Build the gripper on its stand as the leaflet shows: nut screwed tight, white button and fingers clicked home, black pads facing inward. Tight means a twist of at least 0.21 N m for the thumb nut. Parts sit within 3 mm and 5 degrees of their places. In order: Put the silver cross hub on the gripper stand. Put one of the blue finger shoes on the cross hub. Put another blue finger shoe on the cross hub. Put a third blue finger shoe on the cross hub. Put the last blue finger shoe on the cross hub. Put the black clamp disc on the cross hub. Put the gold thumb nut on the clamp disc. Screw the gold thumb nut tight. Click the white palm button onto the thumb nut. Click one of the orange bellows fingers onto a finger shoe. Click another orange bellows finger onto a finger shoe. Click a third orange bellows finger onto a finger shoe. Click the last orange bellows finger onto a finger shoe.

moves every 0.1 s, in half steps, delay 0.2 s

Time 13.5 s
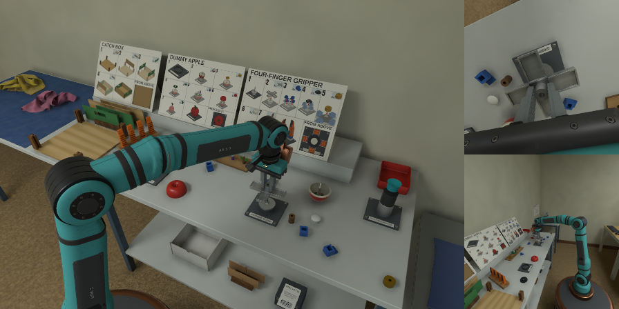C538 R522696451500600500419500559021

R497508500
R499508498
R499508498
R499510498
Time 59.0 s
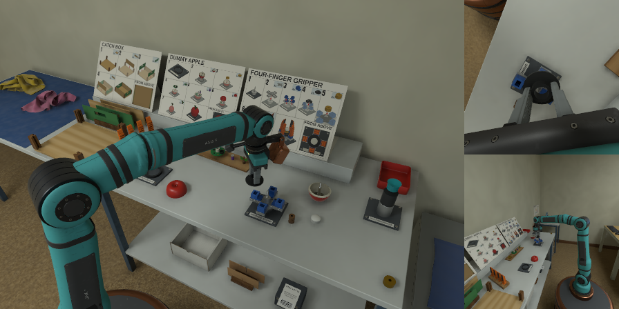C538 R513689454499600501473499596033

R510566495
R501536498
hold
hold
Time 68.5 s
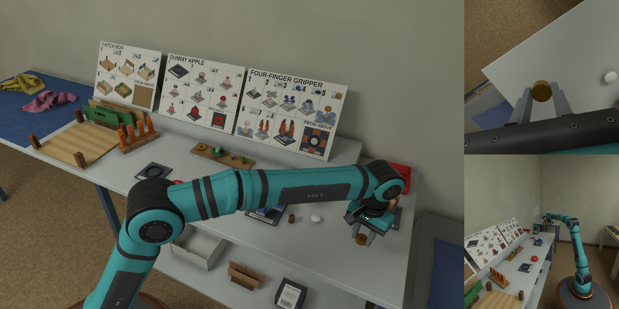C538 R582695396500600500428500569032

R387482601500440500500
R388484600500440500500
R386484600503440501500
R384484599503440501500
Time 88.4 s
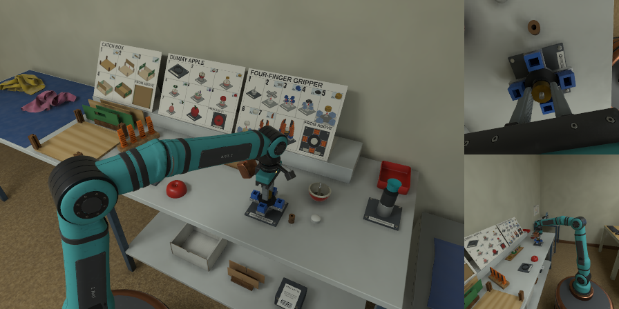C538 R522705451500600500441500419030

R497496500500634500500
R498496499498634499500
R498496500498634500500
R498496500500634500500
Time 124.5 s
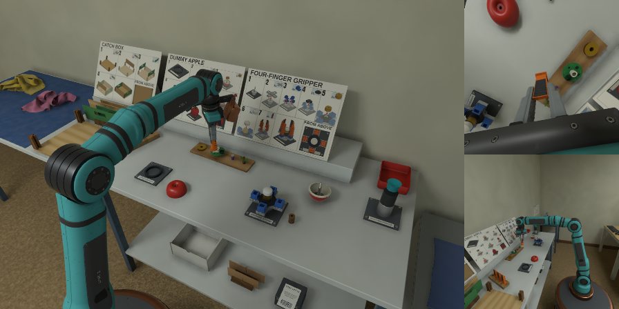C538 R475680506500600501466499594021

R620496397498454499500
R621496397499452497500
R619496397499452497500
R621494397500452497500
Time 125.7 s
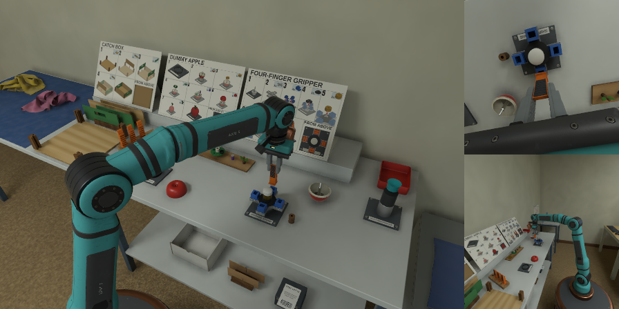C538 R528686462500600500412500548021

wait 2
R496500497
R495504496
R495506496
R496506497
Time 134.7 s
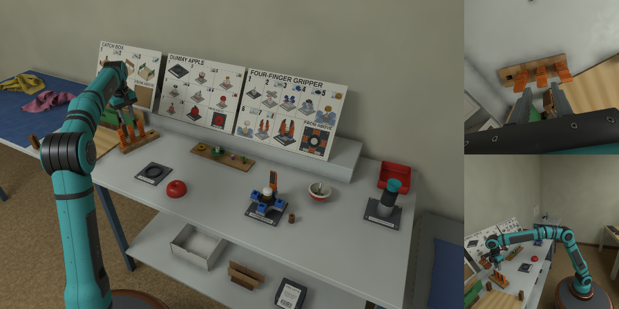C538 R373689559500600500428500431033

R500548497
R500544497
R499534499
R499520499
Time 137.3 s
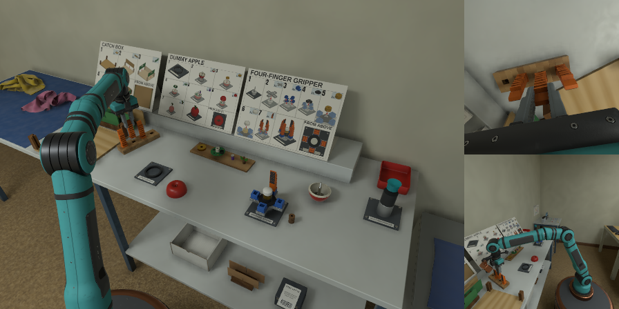C538 R374694558500600500428500431021

R592430422500522500500
R606456412500526500500
R614482404500530500500
R619492401500530500500
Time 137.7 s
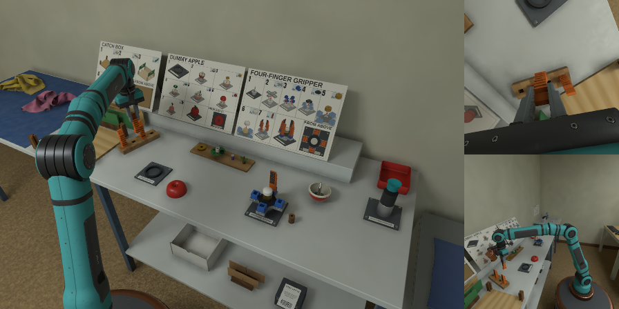C538 R386681547500600500420500439021

R618496401498530499500
R617496400499530497500
R616496401499530497500
R618496401499530497500
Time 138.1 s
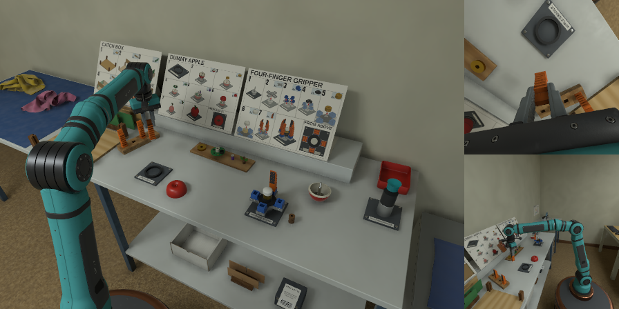C538 R407680530499600500411499455021

R618496400498530499500
R617496400498530499500
R617496400501530498500
R617496401501530498500
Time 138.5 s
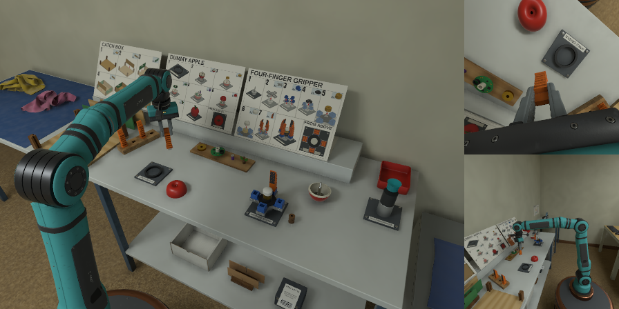C538 R428680513499600500404499472021

R617496402500530498500
R618496402498530498500
R618496401498530498500
R619496402498530498500
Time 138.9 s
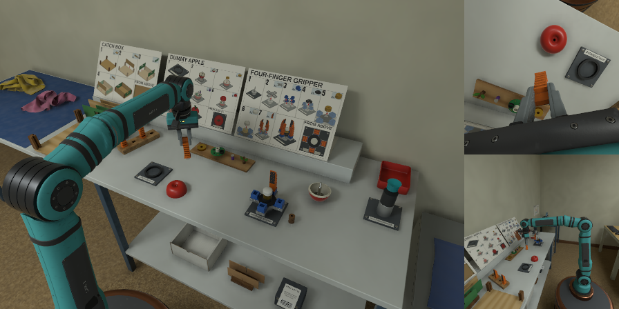C538 R449680496499600501400499491021

R618496401498530498500
R618496401498530498500
R618498402500530498500
R618496402500530498500
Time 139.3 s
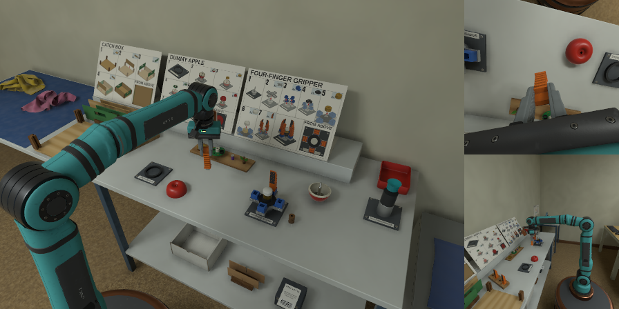C538 R470679479499600500400499509021

R618496402500530498500
R620496401498530498500
R619498401498530499500
R618500403497530499500
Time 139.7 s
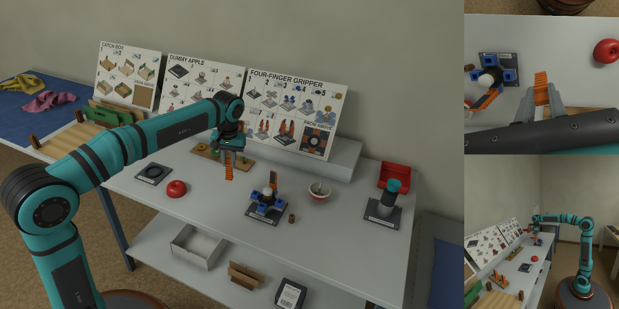C538 R491679462499600501404498527021

R606512411499526498500
R589524426499522498500
R557538451499514498500
R529540477
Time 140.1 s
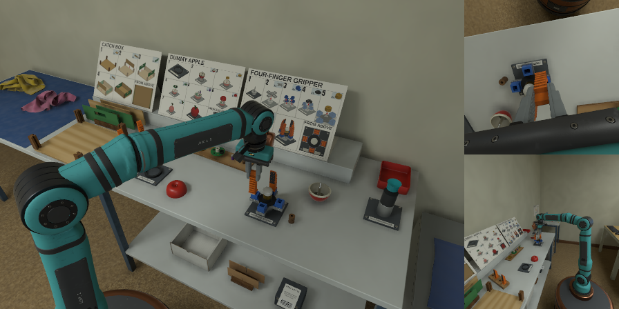C538 R511680445498600501410498544021

R507528492
R501512497499500498500
hold
hold
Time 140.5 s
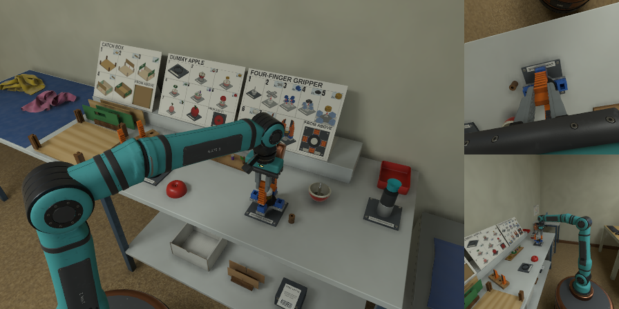C538 R516687441499600500412499548021

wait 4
R496496500
hold
hold
hold
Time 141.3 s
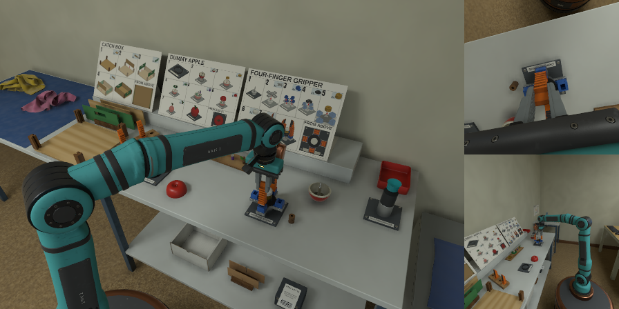C538 R517687441499600500412499548021

hold
R498498496
R498500496
R498502496501500497500
R499504498
R497504499
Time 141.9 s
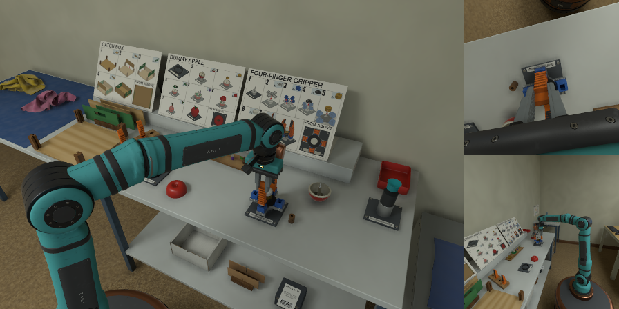C538 R516687441499600500412499548021

R497506499
R497506499
R499508498
R499508498
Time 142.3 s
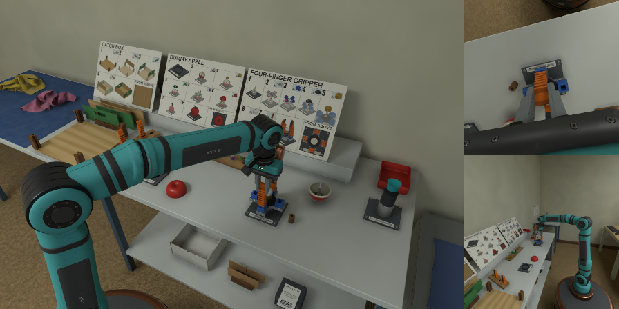C538 R516689441500600500412500548021

R499510498
R499508498
R497508499
R497508499
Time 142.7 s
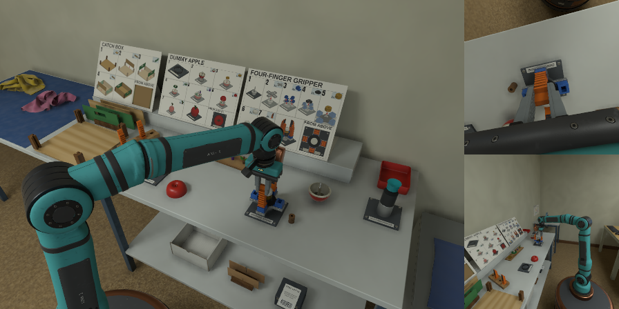C538 R516691441500600500412500548021

R497510499
R499512498
R499514498
R499516498
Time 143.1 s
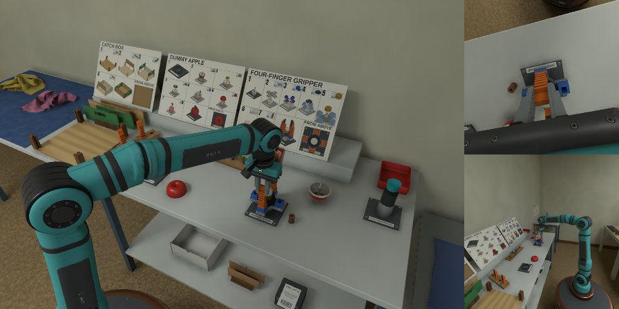C538 R516691441501600500412500548021

R497518499
hold
R497498499
hold
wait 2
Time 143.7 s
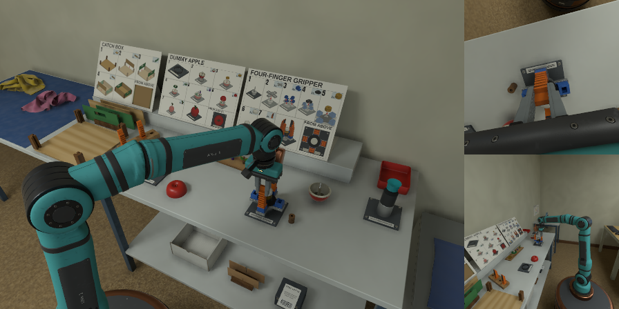C538 R516691441500600500412500548021

hold
hold
R497496499
hold
R497494499
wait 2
R496494497500500500510
hold
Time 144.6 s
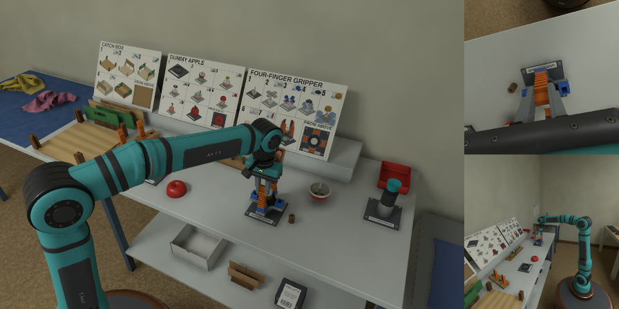C538 R516691441500600500412500548021

hold
hold
R497484499
R497460499
R489428506
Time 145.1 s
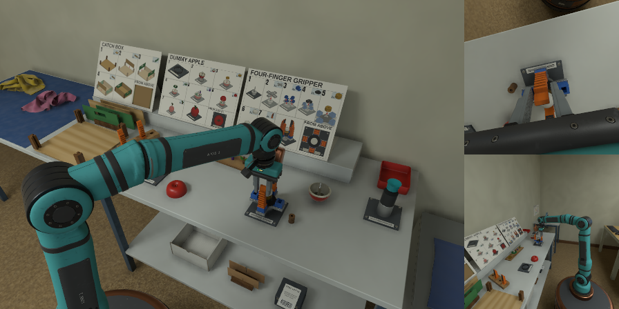C538 R516691441500600500412500548031

R473402517500496500500
R443408538500488500517
R411444562500478500500
R385484579500472500500
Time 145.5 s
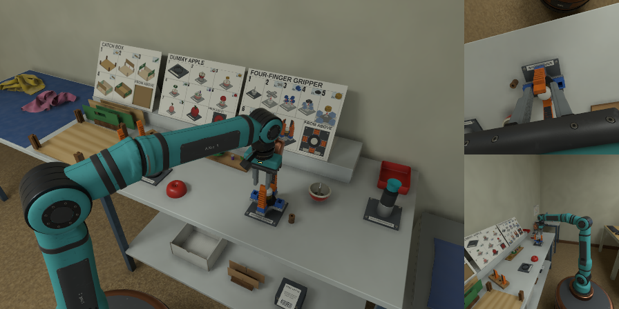C538 R515681442500600500412500547031

R374504590501470502500
R369508591501470502500
R369510592503470501500
R369510591502468499500
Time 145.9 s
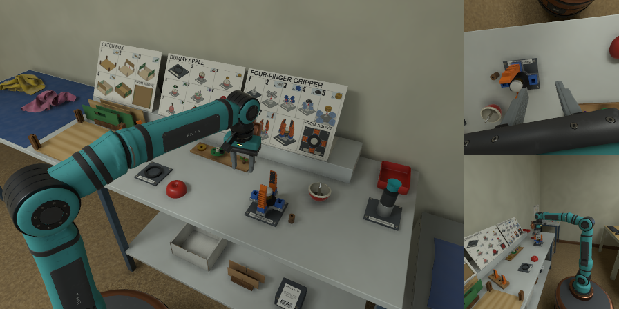C538 R497675454500600500406501534048

R368510590502468501500
R370512591500468502500
R371512591500470502500
R369512593502470502500
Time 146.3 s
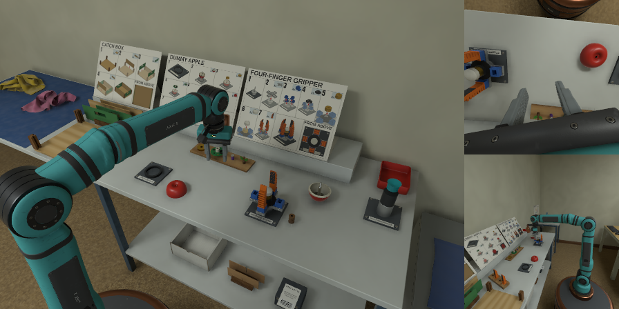C538 R475677471501600500401501516048

R369510592502470502500
R370510590502470502500
R369510590502468500500
R369512590502468500500
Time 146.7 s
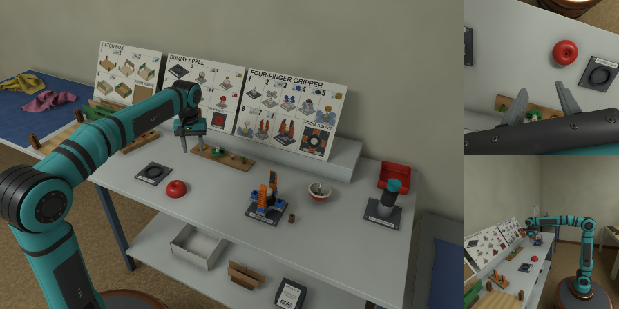C538 R452679487500600500400500497048

R370512593502468502500
R370512593500470502500
R371510592500470502500
R369512591499470502500
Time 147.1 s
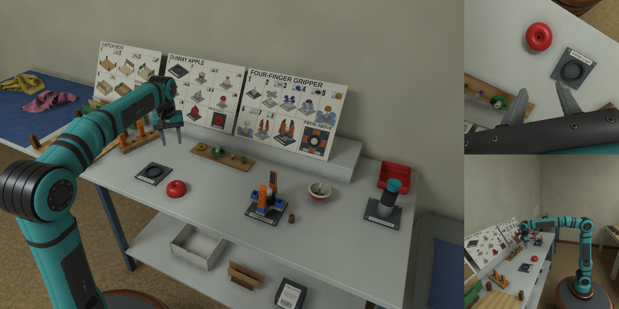C538 R430681503501600500402501478048

R367512592501470503500
R368512591502470501500
R369512592502470501500
R369512592502468501500
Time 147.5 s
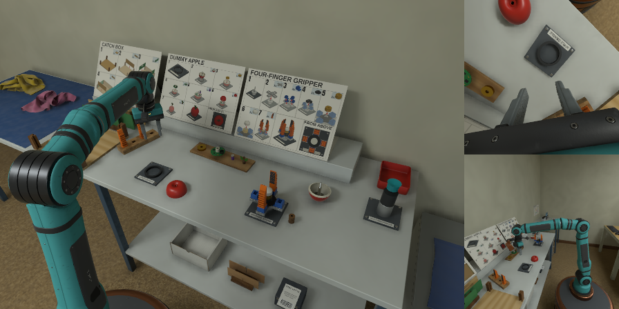C538 R408683519500600500408500461048

R371512592501468503500
R373512589501470503500
R383510583502472501500
R401510569502478501500
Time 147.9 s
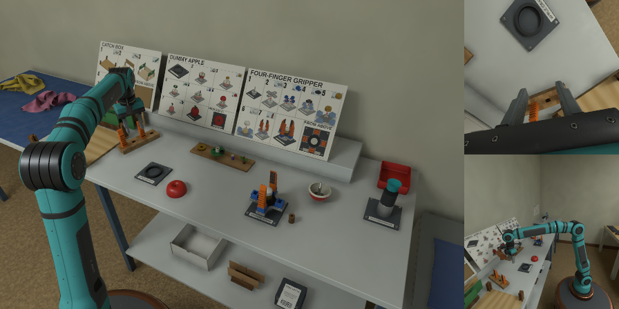C538 R385685535500600500417500444048

R427506552500482500500
R454504531
hold
R493498504501498501500
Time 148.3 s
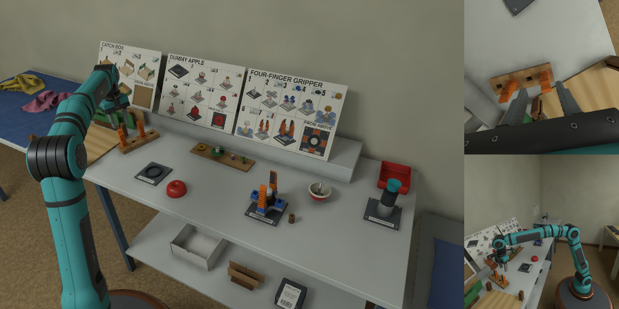C538 R367687548500600500426500432048

hold
R501498499
hold
hold
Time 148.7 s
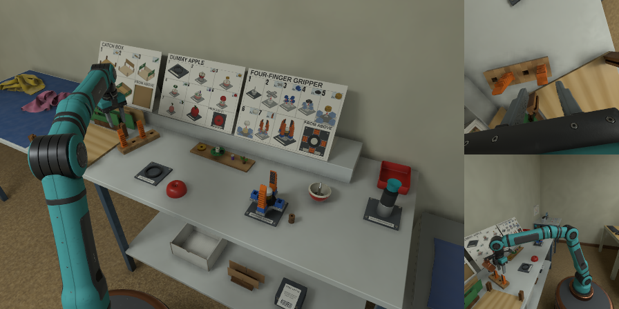C538 R364687551500600500428500431048

hold
R500498497
hold
R503498497
R501498499
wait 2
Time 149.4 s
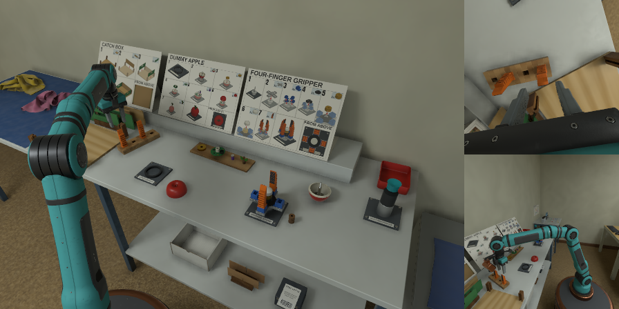C538 R365687550500600500428500431048

R499510496500500500485
R497524494
R497538494
R499546496
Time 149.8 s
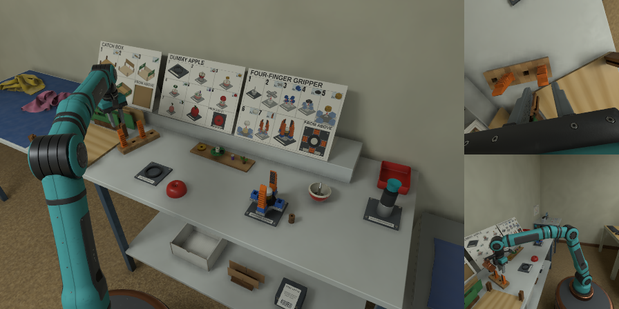C538 R365688550500600500428500431033

R499550496
R500550497
R499540499
R500530500
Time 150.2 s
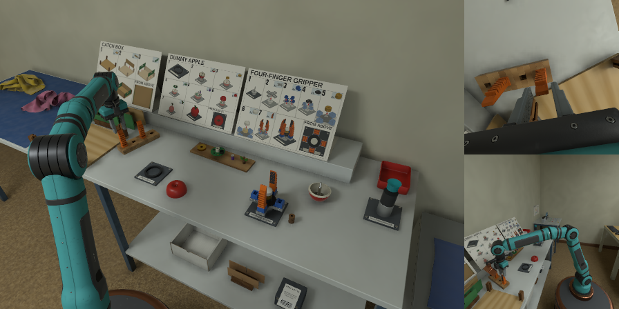C538 R364697550500600500428500431033

hold
R500506497
R500498497500500500500
R500498497500500500467
